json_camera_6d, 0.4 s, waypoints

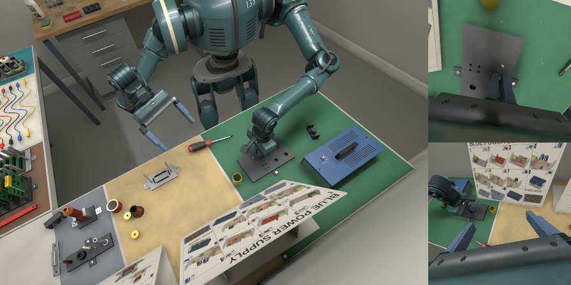R -108 -28 604, 66 70 26, -60 70 -37, 110. L 175 39 797, 10 52 85, -49 -71 50, 7. Base. Camera 747, -9 -52 -85
{"right": {"position": [-0.108, -0.028, 0.604], "rotation": [0.443, -0.094, -0.892, -0.603, 0.705, -0.374], "gripper": 0.110}, "left": {"position": [0.175, 0.039, 0.797], "rotation": [-0.864, 0.468, -0.184, -0.493, -0.715, 0.496], "gripper": 0.007}, "base": [0.000, 0.000, 0.000]}

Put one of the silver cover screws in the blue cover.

{"right": {"position": [-0.108, -0.029, 0.604], "rotation": [0.443, -0.094, -0.892, -0.603, 0.705, -0.374], "gripper": 0.110}, "left": {"position": [0.191, 0.017, 0.761], "rotation": [-0.728, 0.620, -0.293, -0.678, -0.588, 0.441], "gripper": 0.000}, "base": [0.000, 0.000, 0.000]}
